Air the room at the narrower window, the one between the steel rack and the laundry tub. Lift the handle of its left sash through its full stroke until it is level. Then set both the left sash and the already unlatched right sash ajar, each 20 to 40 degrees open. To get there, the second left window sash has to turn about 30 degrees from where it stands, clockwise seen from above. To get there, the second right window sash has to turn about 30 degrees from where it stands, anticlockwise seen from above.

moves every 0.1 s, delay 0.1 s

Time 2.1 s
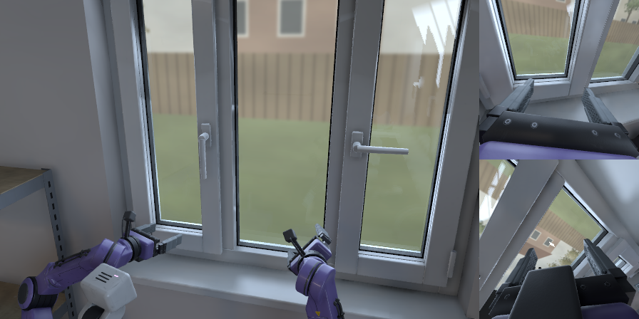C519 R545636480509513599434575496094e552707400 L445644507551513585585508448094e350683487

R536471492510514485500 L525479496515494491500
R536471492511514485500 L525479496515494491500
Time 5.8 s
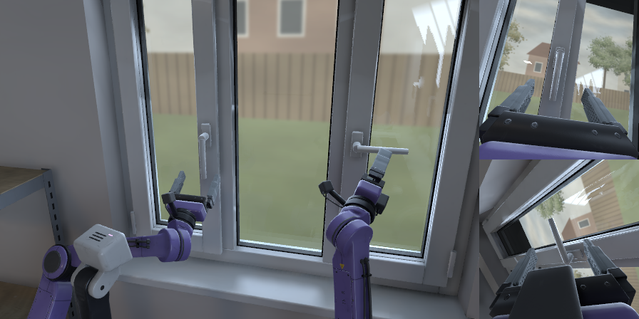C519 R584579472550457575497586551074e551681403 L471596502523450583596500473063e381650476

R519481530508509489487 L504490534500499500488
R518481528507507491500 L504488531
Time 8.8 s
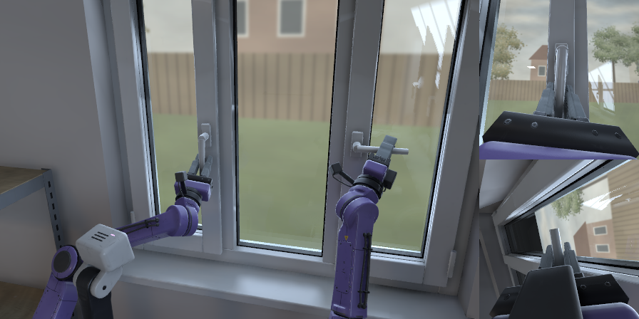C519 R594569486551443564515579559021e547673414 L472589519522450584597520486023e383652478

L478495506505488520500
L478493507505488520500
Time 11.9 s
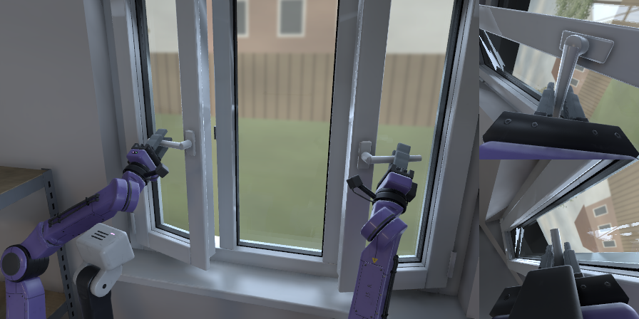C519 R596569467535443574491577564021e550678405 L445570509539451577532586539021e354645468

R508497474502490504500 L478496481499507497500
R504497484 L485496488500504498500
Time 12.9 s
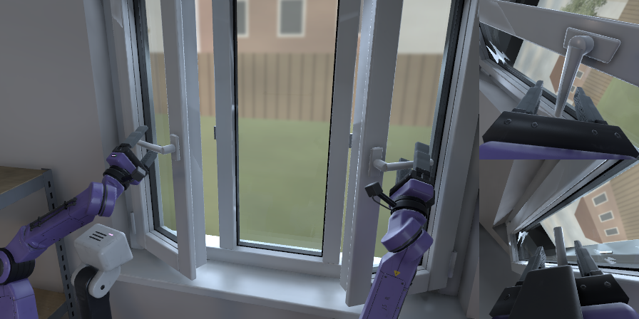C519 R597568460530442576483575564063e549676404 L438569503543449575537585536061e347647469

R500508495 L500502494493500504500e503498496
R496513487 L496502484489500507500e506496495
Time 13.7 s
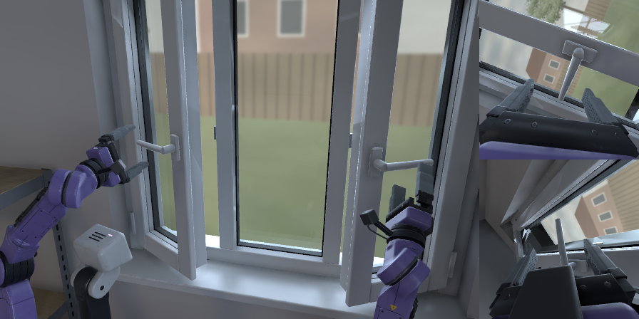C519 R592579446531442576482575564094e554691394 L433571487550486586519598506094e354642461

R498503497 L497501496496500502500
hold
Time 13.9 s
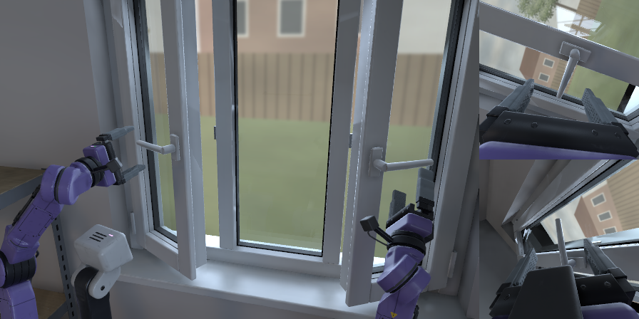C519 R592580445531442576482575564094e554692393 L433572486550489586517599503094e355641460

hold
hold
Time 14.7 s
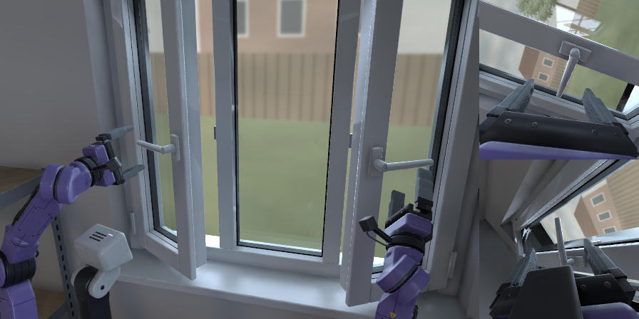C519 R591580445531442576482575564094e554692393 L433572486550489586517598502094e355641460

hold
hold
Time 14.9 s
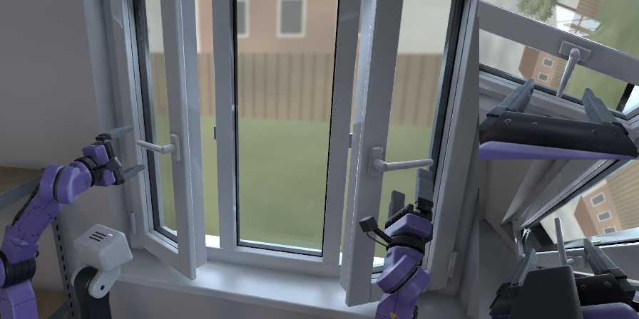C519 R592580445531442576482575564094e554693393 L433572486550489586517598502094e355641460

hold
hold
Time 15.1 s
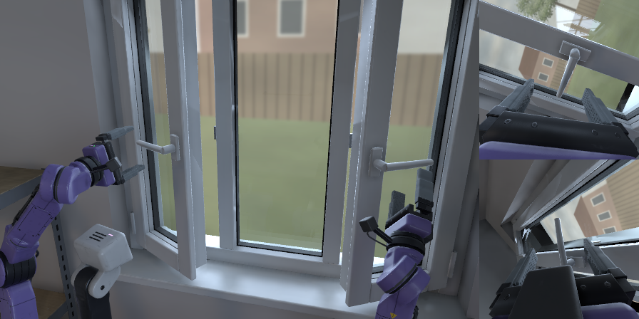C519 R592580445531442576482575564094e554693393 L433572486550489586517598502094e355641460

hold
hold
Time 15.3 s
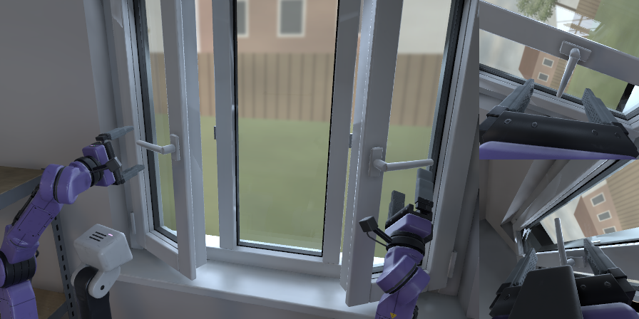C519 R592580445531442576482575564094e554693393 L433572486550489586517598502094e355641460

hold
hold
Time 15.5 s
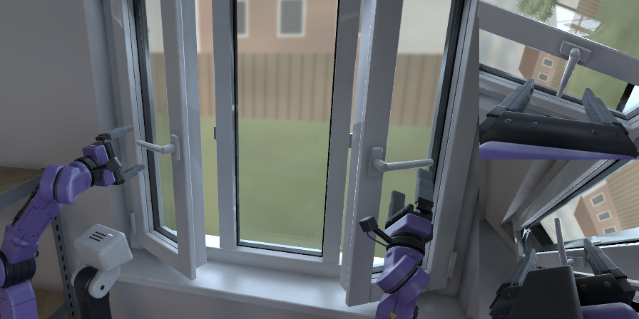C519 R592580445531442576482575564094e554693393 L433572486550489586517598502094e355641460

done
